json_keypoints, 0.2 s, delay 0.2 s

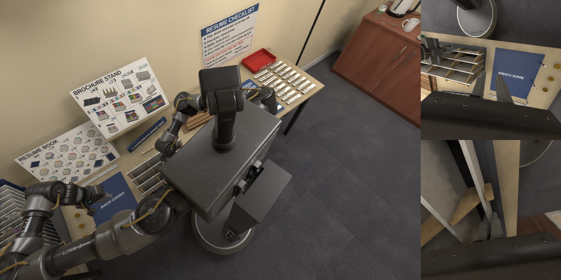R 352 116 61, 5 26 -97, -98 20 0, 5. L 409 393 279, -6 -25 -97, 32 91 -26, 22. Base. Camera -107 215 1184, 34 -35 -87, -76 -65 -3
{"right": {"points": [345.2, 85.2, 176.6, 363.7, 113.5, 60.8, 339.7, 118.4, 60.7]}, "left": {"points": [415.7, 423.5, 394.6, 415.5, 412.3, 273.3, 402.0, 373.8, 284.2]}, "base": [0.0, 0.0, 0.000]}

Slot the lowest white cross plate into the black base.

{"right": {"points": [344.9, 84.8, 176.1, 371.0, 110.8, 60.2, 332.2, 118.8, 60.1]}, "left": {"points": [415.5, 423.1, 394.8, 415.4, 411.9, 273.5, 401.9, 373.4, 284.4]}}
